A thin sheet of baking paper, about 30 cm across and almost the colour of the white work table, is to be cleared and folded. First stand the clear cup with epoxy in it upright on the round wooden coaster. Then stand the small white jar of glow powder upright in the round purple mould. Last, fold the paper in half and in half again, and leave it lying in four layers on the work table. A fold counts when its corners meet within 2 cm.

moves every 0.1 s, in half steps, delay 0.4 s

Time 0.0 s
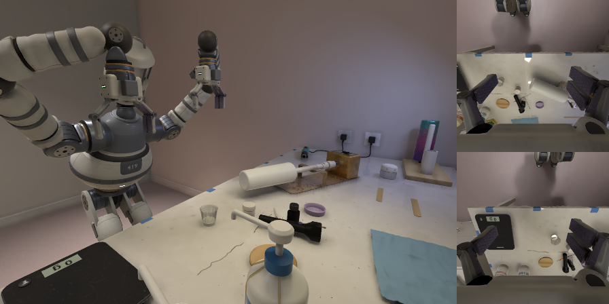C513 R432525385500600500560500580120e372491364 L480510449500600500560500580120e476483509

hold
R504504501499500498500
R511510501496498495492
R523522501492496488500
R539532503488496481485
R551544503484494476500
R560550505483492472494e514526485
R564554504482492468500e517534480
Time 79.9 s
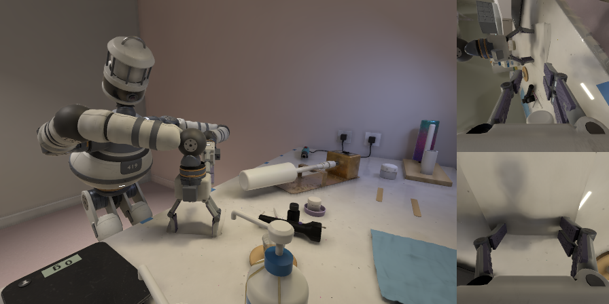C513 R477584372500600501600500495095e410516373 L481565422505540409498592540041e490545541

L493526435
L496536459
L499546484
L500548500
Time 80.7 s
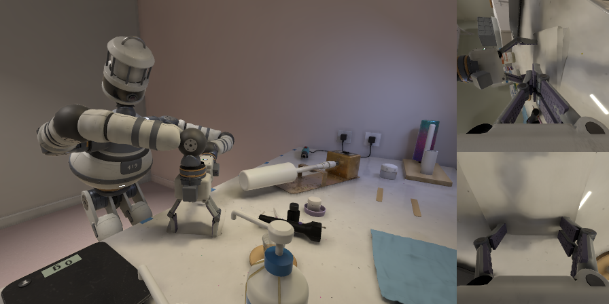C513 R477584372500600501600500495095e410516373 L477574398495540409502592540000e495553517

L500516508
L501510504
L501506502
L499496502
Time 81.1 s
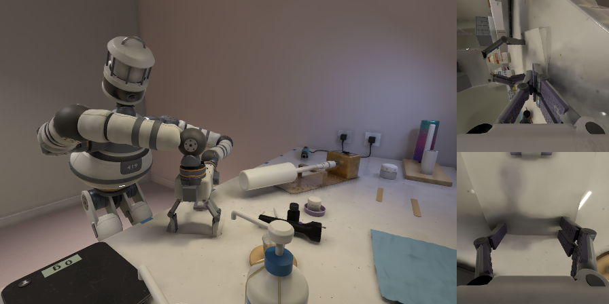C513 R477584372500600501600500495095e410516373 L478582400495540408502592540000e494557519

L494484502
L485460500
L477448499
L456456499
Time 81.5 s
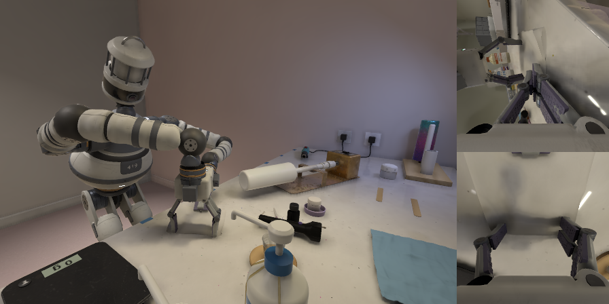C513 R477584372500600501600500495095e410516373 L477583401495539408502592539000e493558520

L441478499
L449512499
L471538500
R499508498 L488546502
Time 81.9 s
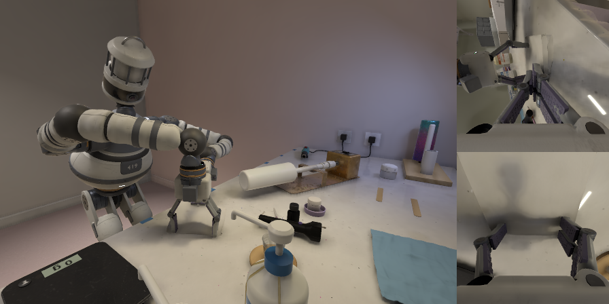C513 R477584372500600501600500495095e410516373 L475576401496540408502592540000e494556519

L496538501
L500528500
L500522500
hold
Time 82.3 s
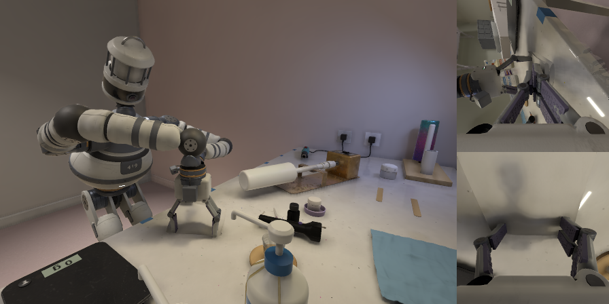C513 R477584372500600501600500495095e410516373 L465577401496540408502592540000e493561516

L502512501
hold
hold
hold
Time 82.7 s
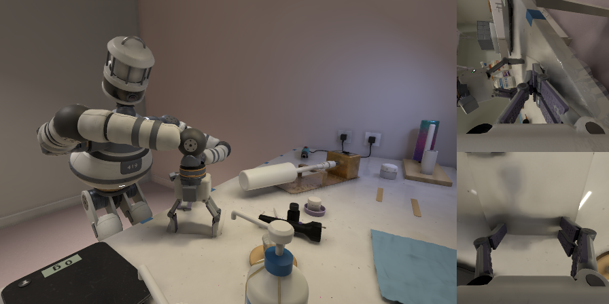C513 R477584372500600501600500495095e410516373 L465582401495539408502592539000e491564517

R499498498
R499486498
R499462498
R495438497
R481422493500500500503e477462494 L502498501
